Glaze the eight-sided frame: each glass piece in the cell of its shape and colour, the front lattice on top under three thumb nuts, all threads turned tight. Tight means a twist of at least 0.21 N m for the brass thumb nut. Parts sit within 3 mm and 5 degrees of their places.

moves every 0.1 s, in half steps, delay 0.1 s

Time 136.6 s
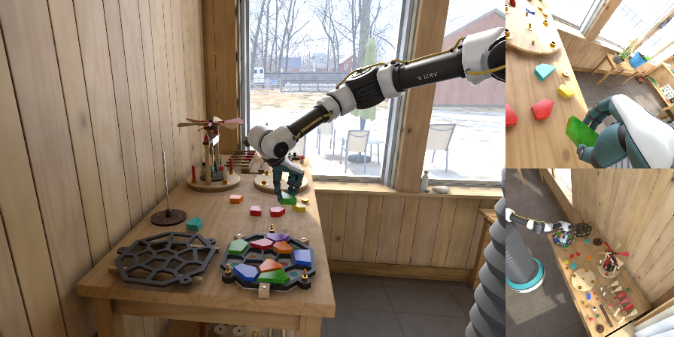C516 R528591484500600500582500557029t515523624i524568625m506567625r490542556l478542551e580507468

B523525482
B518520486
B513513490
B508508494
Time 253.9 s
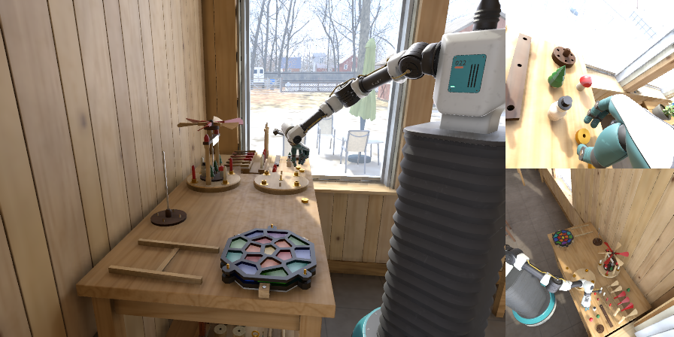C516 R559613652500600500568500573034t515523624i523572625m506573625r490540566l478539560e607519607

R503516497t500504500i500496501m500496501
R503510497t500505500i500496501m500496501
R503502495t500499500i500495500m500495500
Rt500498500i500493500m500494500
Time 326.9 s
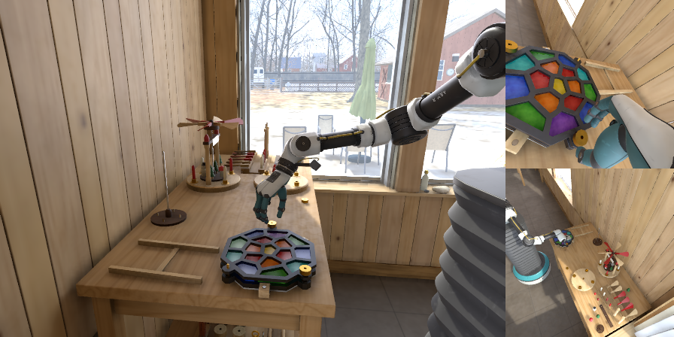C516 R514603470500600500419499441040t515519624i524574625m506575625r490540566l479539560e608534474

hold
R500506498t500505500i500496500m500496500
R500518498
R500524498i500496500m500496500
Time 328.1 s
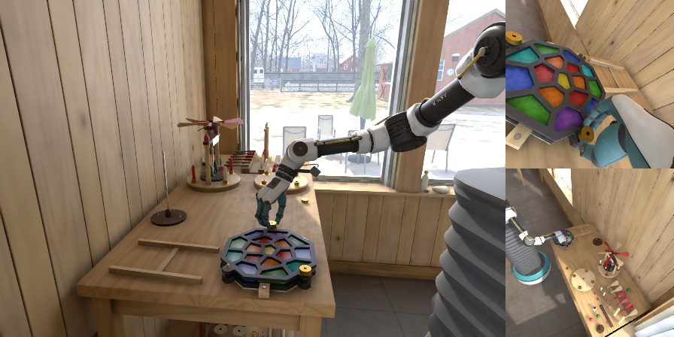C516 R514608470500600500419500441023t515528623i523566624m506566624r490540563l479539557e608538471

R498502500502514498500t503530489i499486496m500486495r500501498l500501498
R500502500502542498500t505540482i498481494m499482492r500500497l501500497
R499498496500564500500r500500497l501501497
R499498496500576502500t504538482i498483494m499483493r500500497l501501498
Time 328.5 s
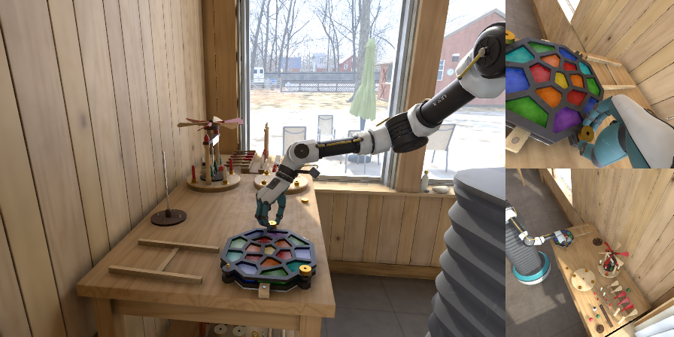C516 R514608470501600500414501450019t516530623i524564624m506564624r490541563l479540557e609538471

R497498495500578502500r500500497l500500498
R497498495500578502500t504535484m500485494r500500497l500500498
R497498495500584500500t504533485i497485495m500486494l500500498
R497498497500594500500t505531487i497487496m501487494r500501497l500501498
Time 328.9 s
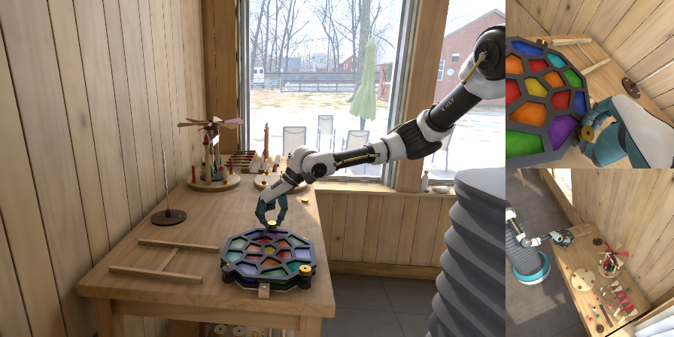C516 R514608470500600499400500502018t514530623i525564624m505563624r490540559l479540554e617546465

R497498497502602500500t505527489i497489496m501489495l500501498
R497498497502608500500t505525491i497490497m501490496
R497498497502612500500t505524491i498491497r499501499l500501499
R496498499502612500500t505523492i498491497m500490496l500501499
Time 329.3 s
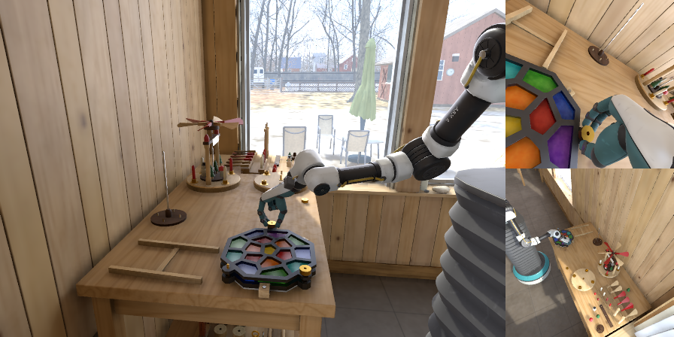C516 R514608470500600499422500563019t514530624i524564624m506564624r490541557l478541552e613558450

R496498499502612500500r500501499
R496498499500612498500r500502499
R496498499500614498500t505525491
R498498500500614498500t505526490i498490497
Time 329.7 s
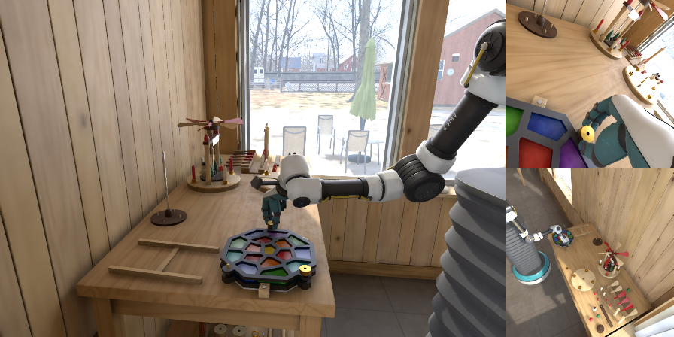C516 R514608470500600499483501599019t514529624i524564624m506564624r490543556l478542551e596562434

R498496498502592500500t506528490m499489496
R498496498502552500500t506528489i498489496m499489495
Rm500488495
hold
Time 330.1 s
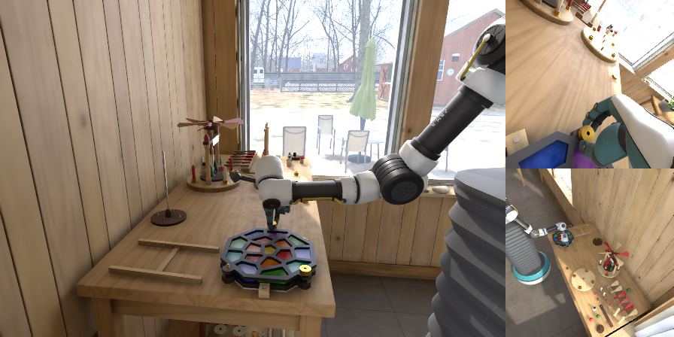C516 R514608470500600500531500595019t514530624i524565625m505564624r490543556l478542551e586559430

hold
R498498500500546500500
R498498500500582500500
R498496500500576498500
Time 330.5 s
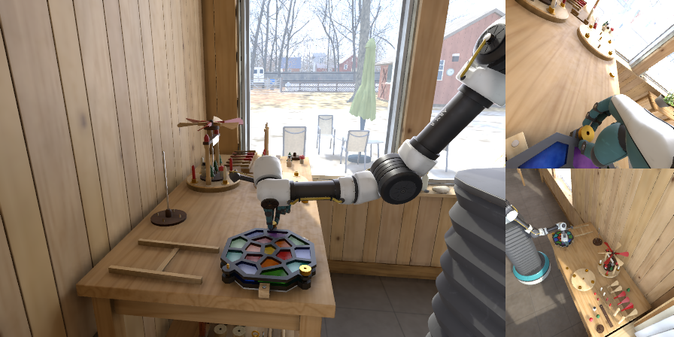C516 R514608470500600500539501592019t515530624i524564624m506564624r490543556l478542551e583558429

hold
Ri498487496
Rt506528489m499486494
hold
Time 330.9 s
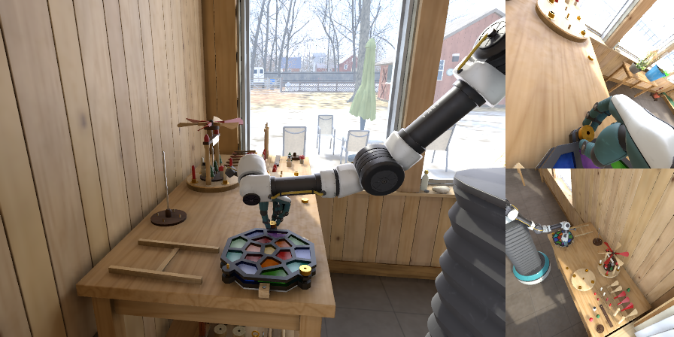C516 R514608470501600500567500574019t515531624i524565624m506564624r490543556l478542551e573552427

hold
hold
hold
Rt505527490m500487495
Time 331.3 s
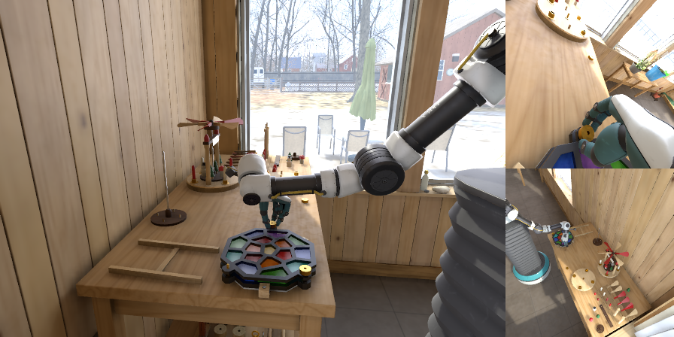C516 R514608470501600500567500574019t516531624i524565624m506564624r490543556l478542551e573552427

hold
R502496500502498502500t503516495i498492498m500492497
R502496500502492502500t501503499i500499499m500499499
R500498500500486500500t500498500i500502500m500502500
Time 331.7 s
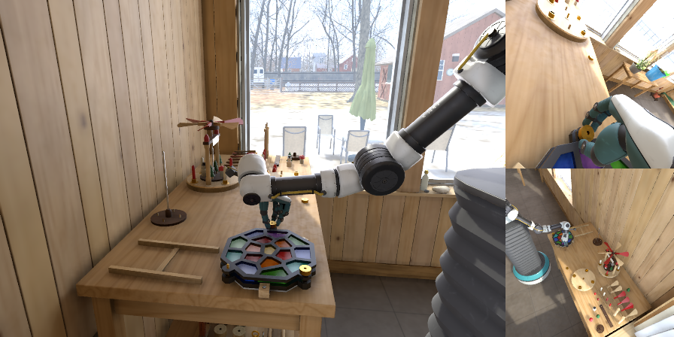C516 R514608470500600500566500575020t516530624i524565625m506564625r490543556l478542551e574553427

R500498500500482500500t500497500i500504500m500504500
R500498500500470500500t500496500i500504500m500504500
R502498500500438500500
R502496498500410500500t500496500i500499500r500499501l500500501
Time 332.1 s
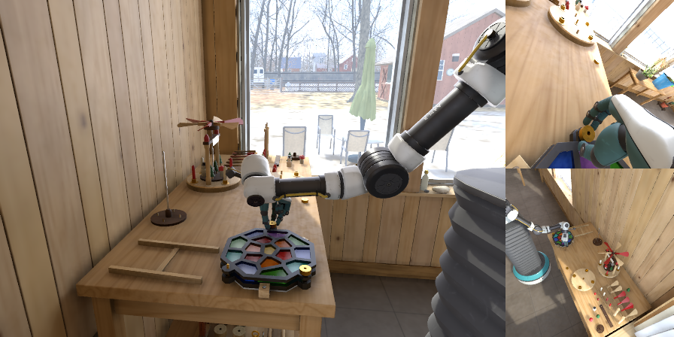C516 R513608470500600500557500582026t515527624i524569625m506568625r490543556l478542551e577555428

R504496499500392502500i500500501m500501500r500498504l501498503
R504494499500390502500m501501501r500499503l501497504
R502496498502390500500i500501501m501501501r500498506l500499503
R500496498502390500500r500500504l500499502
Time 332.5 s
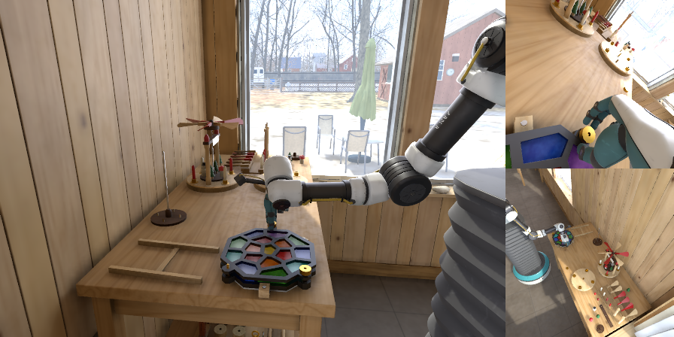C516 R514608470500600499497501600031t515524624i524570625m506570625r490542559l479540554e595562433

R500498498500390502500i500501500m500501500r500500504l500500502
R500496498498390502500r500500502
R500496498498390500500r500500502l500500502
R500496498500390500500r500500502
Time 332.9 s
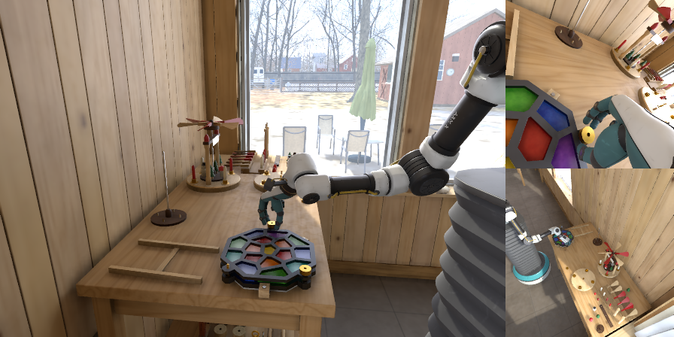C516 R514608470500600500425500567033t515523624i524571626m506571625r490541564l478540556e614556452

R500498500500398502500r500500502l500500502
R500496500498408502500
R500496500498440502500r500499501
R500496500498472502500l501500501
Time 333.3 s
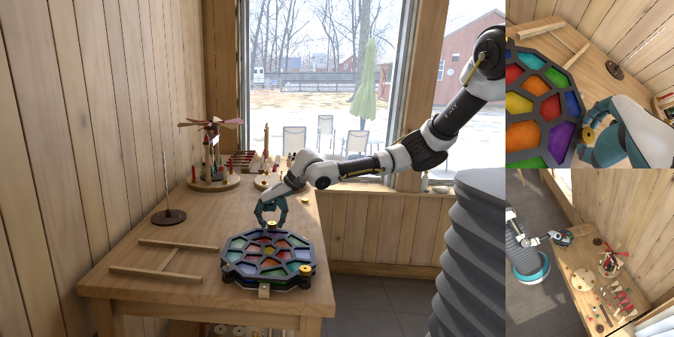C516 R514608470500600500400500508033t515523624i524571626m506571625r490541566l478540558e617545466

R500498500500494500500
hold
hold
Rt500503501i499494500m500495500
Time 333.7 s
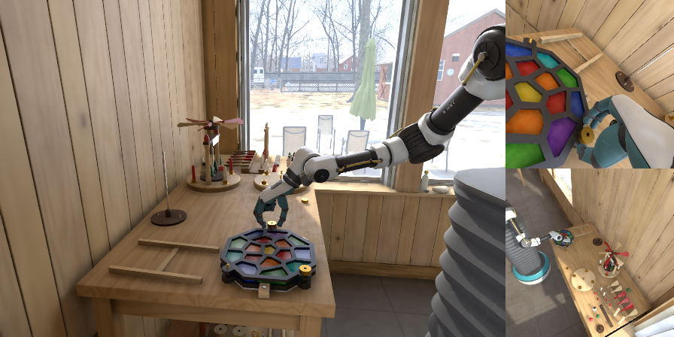C516 R514608470500600500400500502033t515523624i524571626m506571625r490540566l479540559e617545466

hold
Rt500504500i500494500m500495500
Rt500506500i500496500m500495500
Rt500507498i500497499m500498499
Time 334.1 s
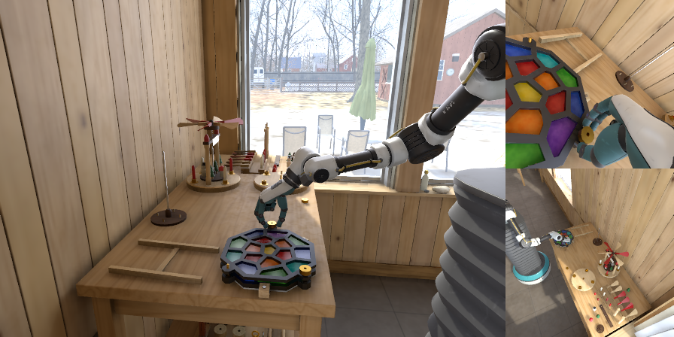C516 R514608470500600500400500502025t515525625i524565626m506566625r490540566l479540559e617545466

Rt502522493i498490496m500492496r500500497l500500498
Rt503534486i498484494m499486493
Ri498484494r500500497l501500497
Rt503533486i498483494m499485494r500500497
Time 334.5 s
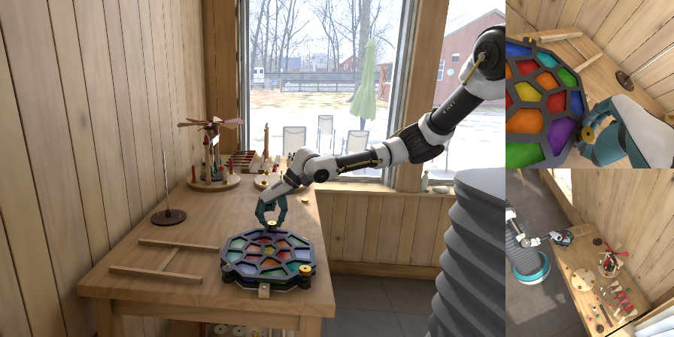C516 R514609470500600500400500502020t515529624i524564625m506564624r490540564l479540558e617545466

Rt504532487m500486494r500500497l501501498
Rt504530488i497485495m500487495r500500497l500500498
Rt504527489i497487495m500488495r500500497l500500498
R498496498500514500500t503525491i497488496m500490496l500500498
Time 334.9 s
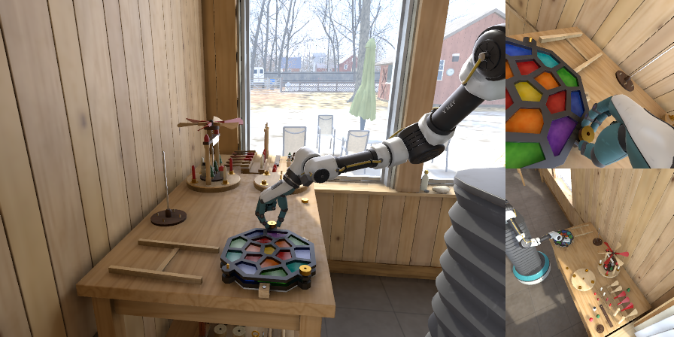C516 R514608470500600500400500502019t515529624i525563625m506563624r490540561l479540555e617545466

R498496498500546500500t503523492i497489496m500491496r500501497l500501498
R498496498500576500500t503521493i497490497m500492497l500501498
R498496498500598500500t502520493
R498496498500608500500t502520494i498490497r499501499l500501499
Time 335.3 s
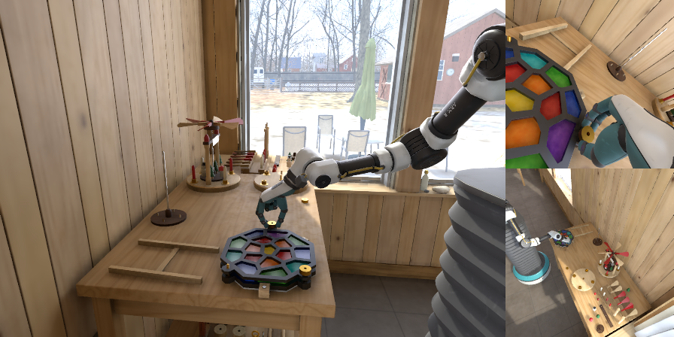C516 R514608470500600500403500526020t515529624i524563625m506564624r490541558l479541552e618549462

R498496498500612500500t502519494l500501499
R498496498502612500500t502521494r500501499
R498496498502612498500
R498496498502612498500
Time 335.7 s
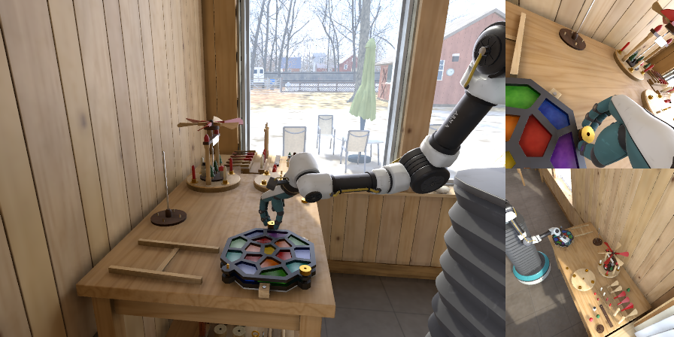C516 R514608470499600499443500582020t515528624i524563625m506564625r490541557l478542551e610560445

R500496498500612498500t503522493r499502499
R500496498500606498500
R500496498500572498500t503520493
Ri498491497
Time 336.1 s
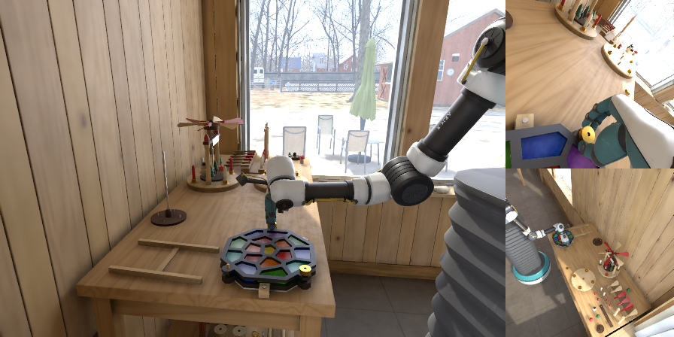C516 R514608470500600500517501598020t515529624i524563625m507565625r490543556l478542551e588560430

R502496498500508500500t503519494
Rt503520493i498490497m499490496
Rt503514496i498493498m499492497
hold
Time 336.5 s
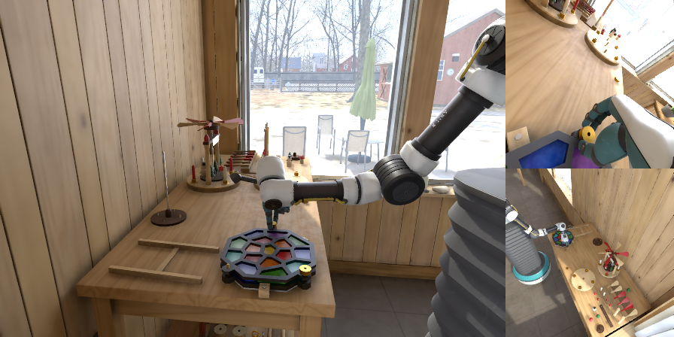C516 R514608470500600500525500597020t515529624i524563625m506565625r489543556l478542551e587560430

hold
hold
hold
R502494498t501515495
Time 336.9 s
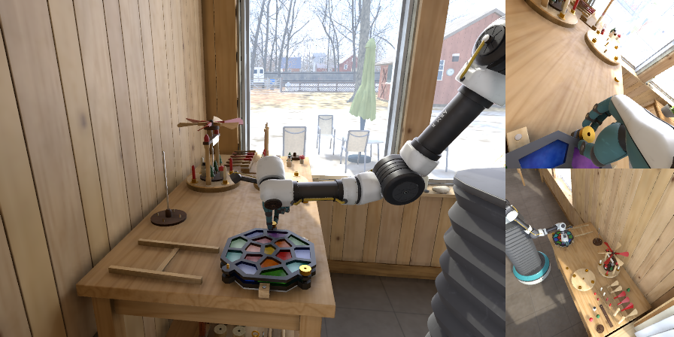C516 R513608470500600500525500597020t516529624i523564625m506565625r489543556l478542551e587560430

hold
hold
hold
Rt501517495i499491497
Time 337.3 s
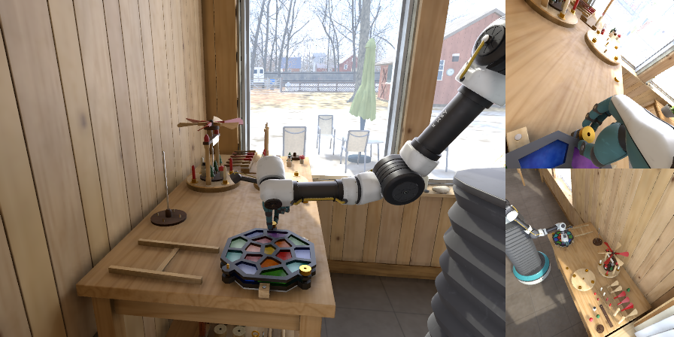C516 R514608470500600500525500597020t516529624i523564625m506565625r489543556l478542551e587560430

Rm500492497
hold
hold
R502496498500544500500
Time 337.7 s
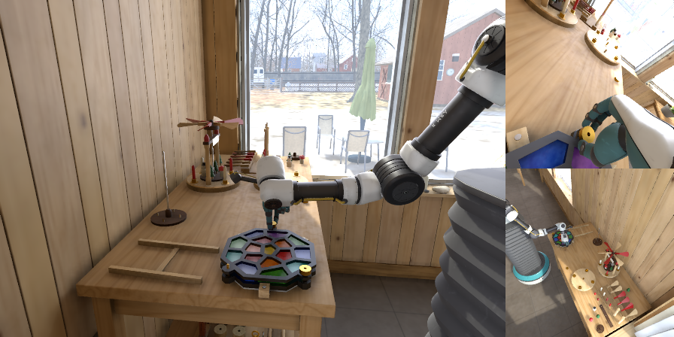C516 R514608470500600500525500597020t516529624i524563625m506565625r489543556l478542551e587560430

R502496498500582500500
R503494497500576498500
R503494497
R503494497500508500500
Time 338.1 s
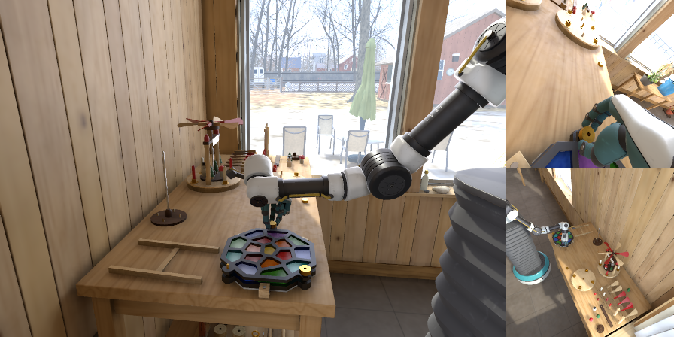C516 R514608470500600500558500581020t516529624i524563625m506565625r489543556l478542551e577555428

Rt500518494i498491497
Rm500491496
Rt500521493i498490497m500490496
Rt501523492i498488496m500489495
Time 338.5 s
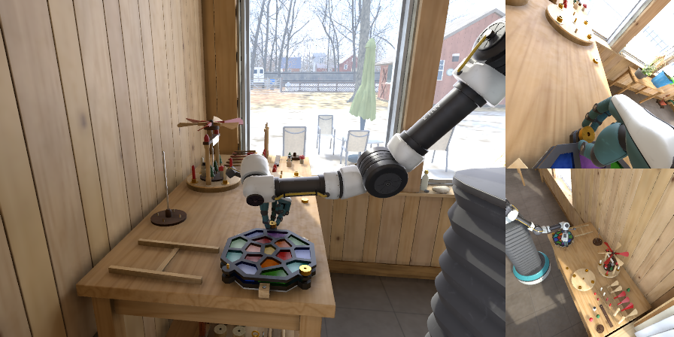C516 R514608470500600500561500579020t516529624i524563625m506565625r489543556l478542551e576554428

Rt501524491m500488495
hold
hold
hold
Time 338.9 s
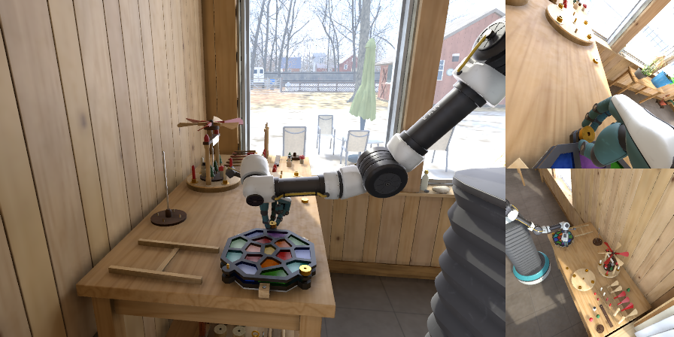C516 R514608470500600500561500579019t516530624i524563625m506565625r489543556l478542551e576554428

R502494498500492500500t500512497i499494498m500494498
R502494498500486500500t500499500i500499500m500499500
R504496499500482500500t500498500i500502500m500502500
R502496498502474500500t500496500i500504500m500504500
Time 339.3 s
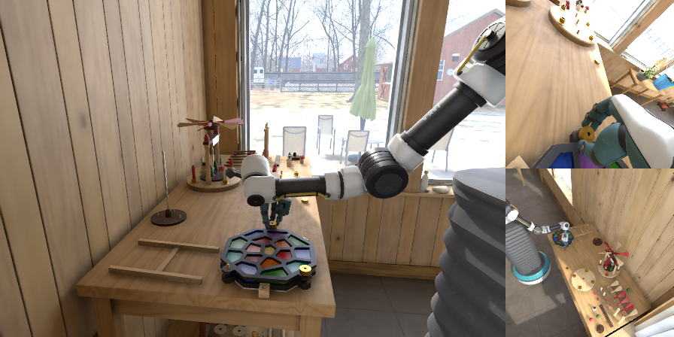C516 R514608470500600500558500582021t516529624i525564625m506565625r489543556l478542551e577555428

R502496498500442500500t499495500i500506500m500506500r500499502l500499501
R502498498500404500500t499495500i499506500m500504500r501496503l501498505
R504498499500380500500t499497500r500499505l500499503
R504496499500374502500t499499500i499501500r500499503l501499506
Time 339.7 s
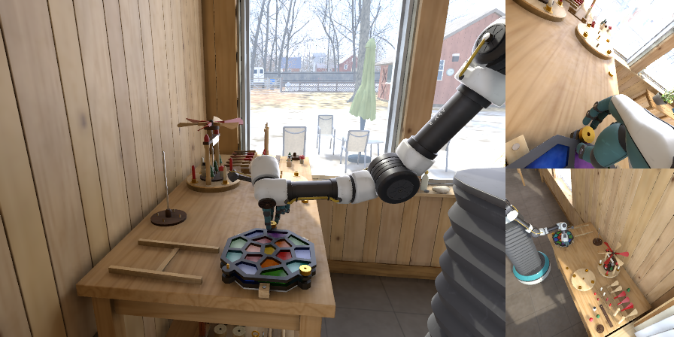C516 R513608470501600500527500596032t516523624i524570625m506571625r490542558l478541552e586559430

R502494498500374502500r500501505
R500496498500372502500l501499504
R500496498500372502500
R500496498500374502500r500500502
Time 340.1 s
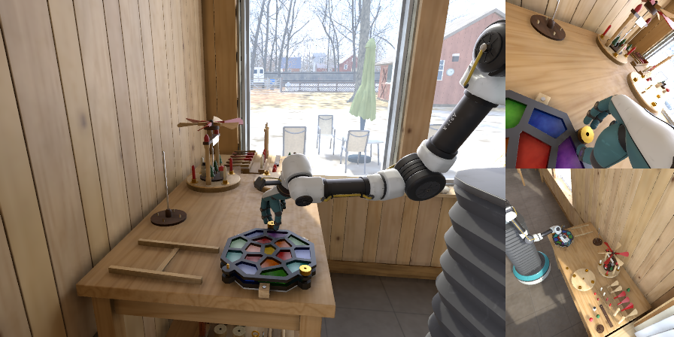C516 R514608470501600500439500579034t515522624i523571625m506571625r490541564l479540559e612559448

R500496498500384502500
R498496498498396502500
R498496498498418502500r500499501
R498494500500450502500
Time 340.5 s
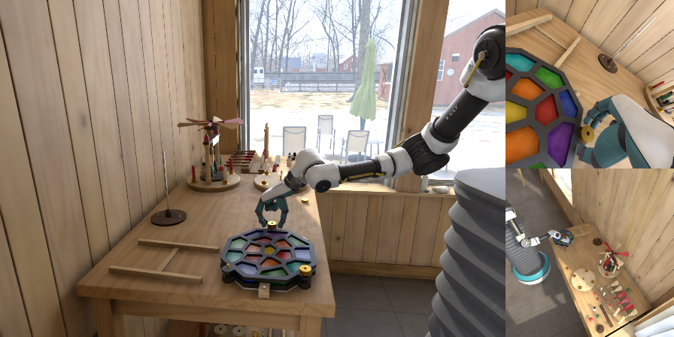C516 R514608470500600500403500526034t515522624i523571625m506571625r490541565l479539559e618549461

hold
hold
hold
hold
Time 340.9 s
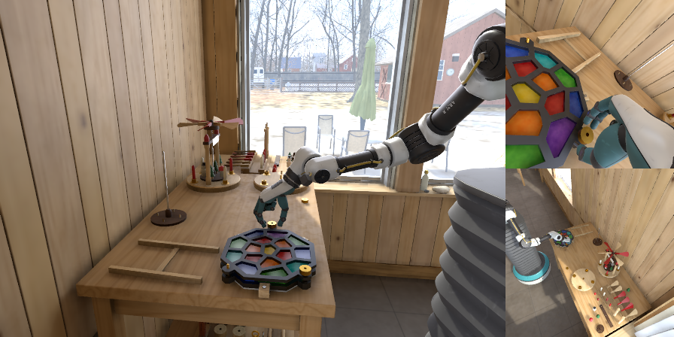C516 R514608470499600500400499504034t515522624i523571625m506571625r490540566l479539559e617545466

hold
hold
R498500498
hold
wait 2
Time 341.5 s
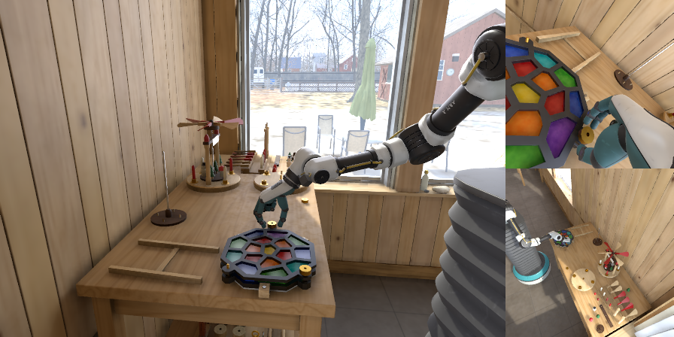C516 R514608470499600500400499504033t515522624i523571625m506571625r490540566l479539559e617545466

Rt500503500i500497500m500497500
Rt500505500i500495500m500496500
Rm500496500
Rt500504500i500495500m500495500
Rt500499500i500496500m500496500
Rt500504499i500498499m500499499
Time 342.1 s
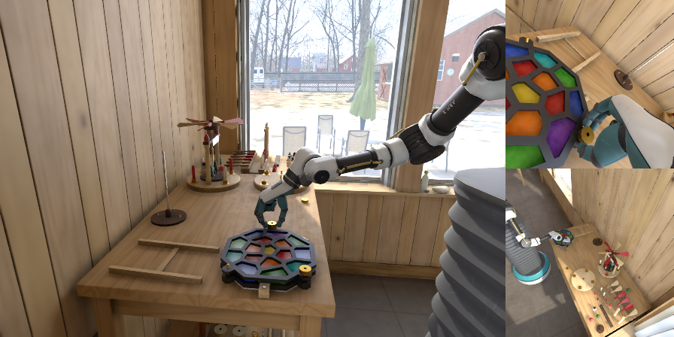C516 R514608470499600500400499504025t515526624i523566625m506566625r490540566l479539559e617545466

Rt502521494i499492497m500493497r500500498l500500499
Rt504535486i498485494m500487493r500500497l500500497
Rt505539482i497482493m499484492
Ri497481493m499483492r500500497
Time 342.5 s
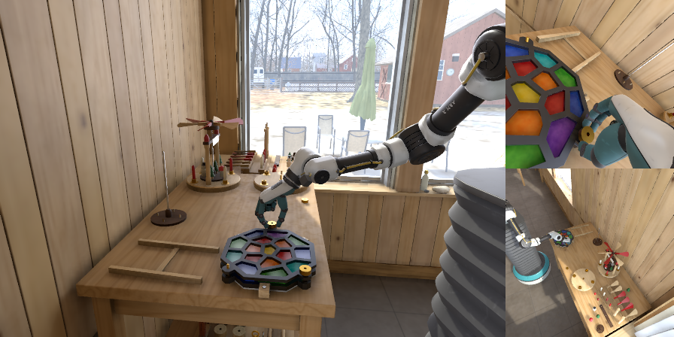C516 R514609470500600500400500504019t515529624i524563625m506563624r490540564l479539557e617545466

Rt505536484r500500497l501501498
Rt504534486i498482494m500485494l501501498
R498496498500502500500t503531487i498484494m500486494r500500497l501501498
R498496498500526498500t503529488i497486495m500488495l500500498
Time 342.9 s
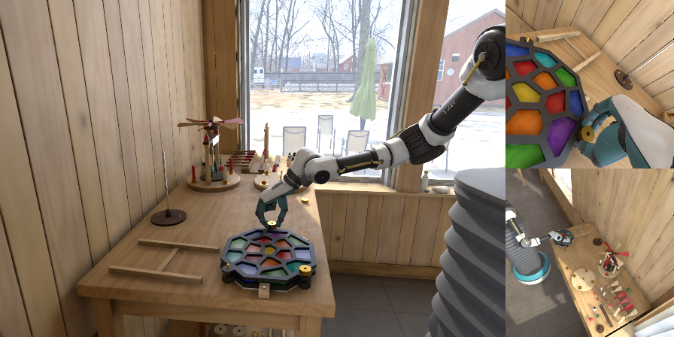C516 R514609470500600500400500504019t515529624i524563625m505563624r490540561l479540555e617545466

R498496498500558498500t502525491i497489496m500491496r500501497l500500498
R498496498500586500500t502521493i498490497m500492497l500500498
R498496498500602500500t502520494i498491497l500501498
R498498498500608500500t502519494m500493497r499501499
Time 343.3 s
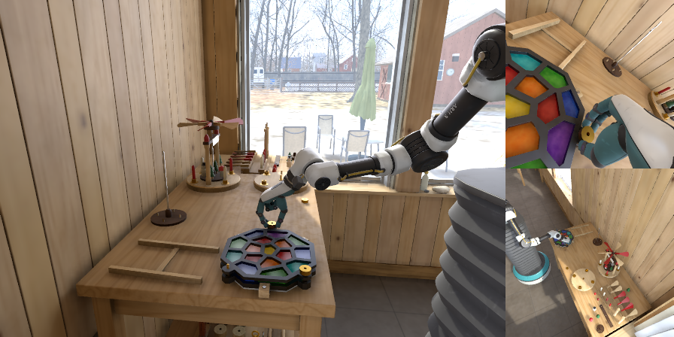C516 R514608470500600500409500541019t515529624i524563625m505563624r490541557l479540552e616554456

R498498498502612500500
R498496498502614500500t502520494m500492497r500501499l500501499
R500496498502612498500t502523493i499489497m500491497r500501499
R500496500500612498500t503524491m500490496
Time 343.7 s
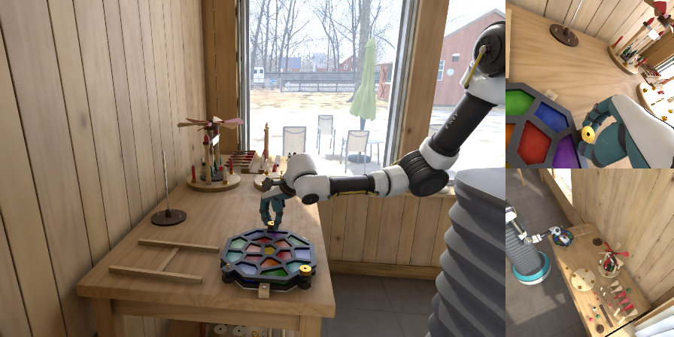C516 R514608470499600499459500591020t515528624i523563625m505563624r490542556l478542551e603562439

R500496498500612498500t503524492r500501499
R500496498500594498500t503523492
R500496498502556498500t503522492m500491496
Rt503521493i498490497
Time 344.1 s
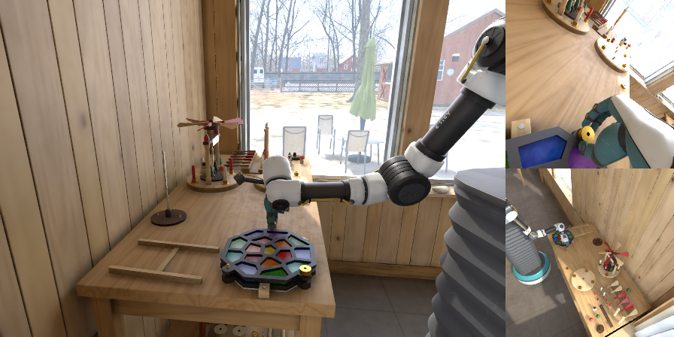C516 R514608470500600500523500597019t514529624i524563625m505564625r490543556l478542551e587560430

R502496498500504500500t505520493
hold
Rt505520494
R500496498
